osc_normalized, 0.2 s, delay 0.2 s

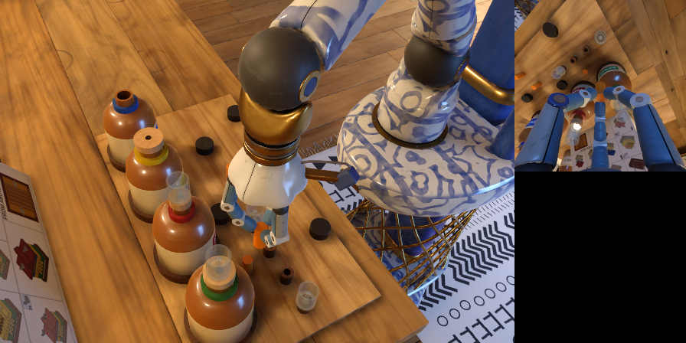R 534 170 243, 1 1 -100, 91 41 1, 13, tips 0 -14 146, 13 7 146, -13 7 146. Base. Camera 718 446 744, -34 -55 -76, -88 47 5

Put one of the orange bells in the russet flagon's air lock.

[0.181, 0.022, 0.121, 0.000, -0.005, 0.094, 1.00, 0.000, 0.000, 0.000, 0.000, 0.000, 0.000, 0.000, 0.000, 0.000, 0.000, 0.000, 0.000]
